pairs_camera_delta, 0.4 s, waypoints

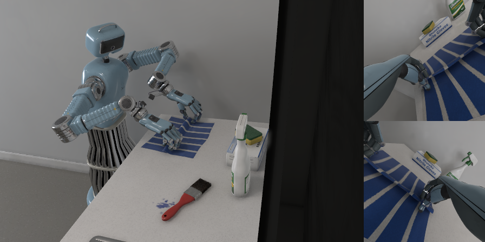R -54 99 1349, 9 87 48, 92 12 -38, 28, tips 16 67 126, 25 111 127, 7 111 127, -11 112 123, -28 114 106. L 36 -8 1523, 9 87 48, -92 -12 38, 23, tips 16 -70 127, 25 -109 127, 6 -109 127, -11 -110 122, -28 -112 106. Camera 758, -8 -87 -49

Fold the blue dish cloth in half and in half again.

R: position x=+1 y=+5 z=+2 rotation rx=+0.0 ry=+0.0 rz=+0.0 grip=-1 thumb thumb_x=+0 thumb_y=+0 thumb_z=-1 index index_x=+0 index_y=+0 index_z=+0 middle middle_x=+0 middle_y=+0 middle_z=+0 ring ring_x=+0 ring_y=+0 ring_z=+0 little little_x=+0 little_y=+0 little_z=+0 | L: position x=+1 y=+6 z=+3 grip=-1 thumb thumb_x=+0 thumb_y=+0 thumb_z=+0 index index_x=+0 index_y=+0 index_z=+0 middle middle_x=+0 middle_y=-1 middle_z=+0 ring ring_x=+0 ring_y=+0 ring_z=+0 little little_x=+0 little_y=+0 little_z=+0
